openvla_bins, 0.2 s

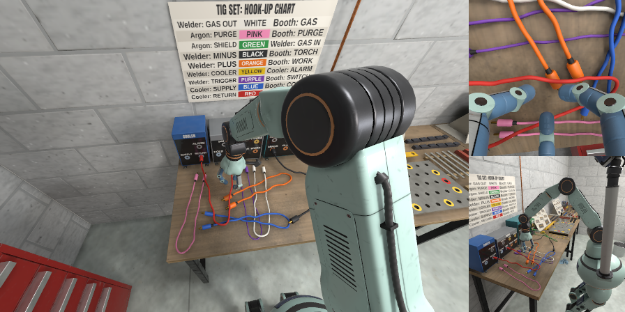R -10 106 699, -6 72 69, -49 58 -65, 31, tips 0 -24 147, 20 12 146, -20 12 146. Base. Head -8 46. Camera 685, 0 -69 -72

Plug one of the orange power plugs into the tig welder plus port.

135 130 140 128 130 130 55 128 128 128 128 128 128 128 128 128 128 128 128 128 128
